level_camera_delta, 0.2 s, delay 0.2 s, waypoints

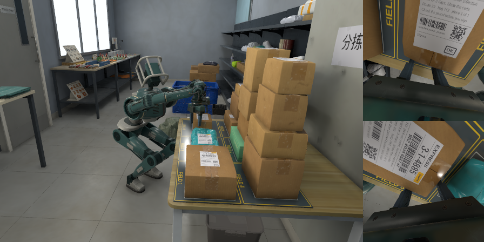R 102 521 1424, -2 100 -4, 66 -2 -75, 60. L 169 521 1608, 17 98 4, -98 17 4, 44. Base. Camera 1307, 1 34 94, 100 -3 0

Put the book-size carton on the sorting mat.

R495504500502495501514 L501504505498497500545 B500500500
